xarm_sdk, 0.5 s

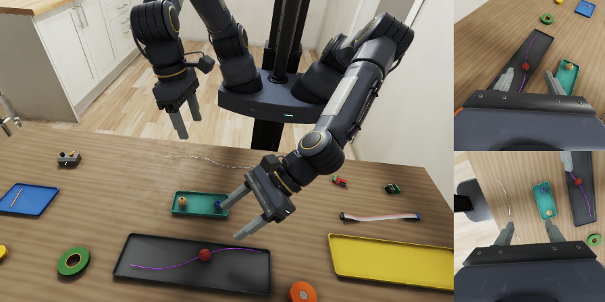R 555 -199 211, 3 24 -97, 99 -12 0, 66. L 720 -56 111, 42 -65 -64, -84 -54 0, 66. Camera 1005 -27 570, -72 -13 -68, -21 98 4
right.set_servo_cartesian([555.2, -198.6, 210.8, 179.8, -14.2, 83.4])
right.set_gripper_position(507)
left.set_servo_cartesian([720.1, -56.3, 110.6, -179.7, -50.4, -57.7])
left.set_gripper_position(513)

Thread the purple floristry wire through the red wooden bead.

right.set_servo_cartesian([555.0, -198.5, 211.1, 179.7, -14.2, 83.4])
left.set_servo_cartesian([685.5, -19.9, 150.8, -179.9, -50.2, -57.7])
